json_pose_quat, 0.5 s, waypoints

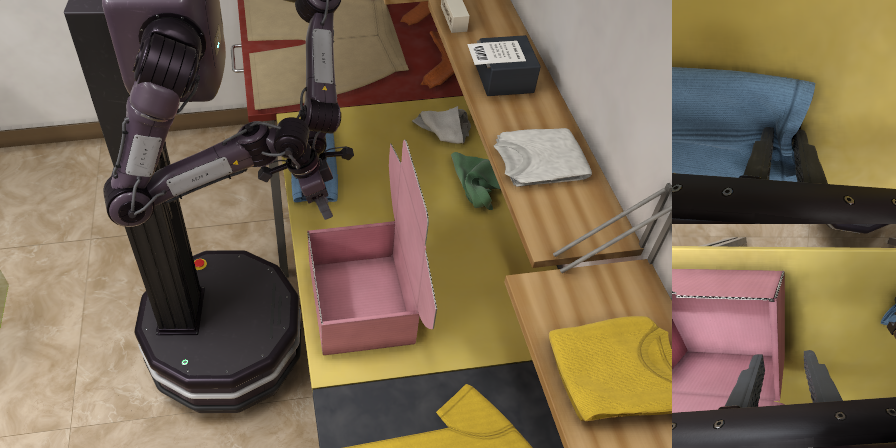R 356 -220 181, 31 -4 -95, -21 97 -11, 40. L 326 -18 15, 0 10 -99, 2 -99 -10, 20. Base. Camera 387 -1343 1397, 0 66 -75, 100 0 -1
{"right": {"position": [0.356, -0.220, 0.181], "rotation": [0.152, -0.114, 0.981, -0.038], "gripper": 0.040}, "left": {"position": [0.326, -0.018, 0.015], "rotation": [0.051, -0.999, -0.009, -0.002], "gripper": 0.020}, "base": [0.000, 0.000, 0.000]}

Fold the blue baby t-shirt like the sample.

{"right": {"position": [0.357, -0.220, 0.181]}, "left": {"position": [0.326, -0.009, 0.012], "rotation": [0.052, -0.999, -0.009, -0.002], "gripper": 0.010}}
